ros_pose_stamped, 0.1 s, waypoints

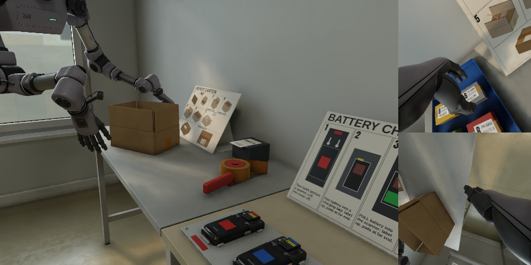R 443 -108 191, -36 92 -14, 13 -10 -99, 30, tips 56 104 74, 30 143 97, 5 154 102, -20 144 97, -44 122 85. L 357 558 80, -5 -10 -99, -69 -72 11, 62, tips 15 -8 124, 24 -85 126, 5 -85 126, -11 -40 66, -27 -38 60. Base. Camera 1167 -919 434, -36 89 -26, 93 38 1
right_pose: {position: {x: 0.4427, y: -0.1081, z: 0.1914}, orientation: {x: -0.734, y: -0.172, z: 0.093, w: 0.650}}
right_gripper: {position: 0.0295}
right_thumb: {thumb_x: 0.0556, thumb_y: 0.1037, thumb_z: 0.0741}
right_index: {index_x: 0.0303, index_y: 0.1428, index_z: 0.0965}
right_middle: {middle_x: 0.0050, middle_y: 0.1536, middle_z: 0.1016}
right_ring: {ring_x: -0.0201, ring_y: 0.1442, ring_z: 0.0972}
right_little: {little_x: -0.0442, little_y: 0.1218, little_z: 0.0851}
left_pose: {position: {x: 0.3575, y: 0.5584, z: 0.0798}, orientation: {x: 0.927, y: -0.371, z: -0.005, w: 0.057}}
left_gripper: {position: 0.0623}
left_thumb: {thumb_x: 0.0153, thumb_y: -0.0077, thumb_z: 0.1245}
left_index: {index_x: 0.0239, index_y: -0.0847, index_z: 0.1257}
left_middle: {middle_x: 0.0050, middle_y: -0.0853, middle_z: 0.1258}
left_ring: {ring_x: -0.0113, ring_y: -0.0400, ring_z: 0.0659}
left_little: {little_x: -0.0271, little_y: -0.0377, little_z: 0.0595}
base: {forward: 0.0000, left: 0.0000, turn_left: 0.000}

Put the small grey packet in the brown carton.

right_pose: {position: {x: 0.4428, y: -0.1089, z: 0.1916}, orientation: {x: -0.734, y: -0.172, z: 0.093, w: 0.650}}
right_gripper: {position: 0.0288}
right_thumb: {thumb_x: 0.0562, thumb_y: 0.1042, thumb_z: 0.0742}
right_index: {index_x: 0.0302, index_y: 0.1428, index_z: 0.0965}
right_little: {little_x: -0.0444, little_y: 0.1217, little_z: 0.0850}
left_pose: {position: {x: 0.3593, y: 0.5534, z: 0.0448}, orientation: {x: 0.929, y: -0.366, z: -0.004, w: 0.055}}
left_gripper: {position: 0.0635}
left_thumb: {thumb_x: 0.0153, thumb_y: -0.0073, thumb_z: 0.1245}
left_index: {index_x: 0.0240, index_y: -0.0849, index_z: 0.1257}
left_middle: {middle_x: 0.0050, middle_y: -0.0855, middle_z: 0.1258}
left_ring: {ring_x: -0.0115, ring_y: -0.0405, ring_z: 0.0658}
left_little: {little_x: -0.0272, little_y: -0.0377, little_z: 0.0591}
base: {forward: 0.0004, left: -0.0004, turn_left: 0.000}
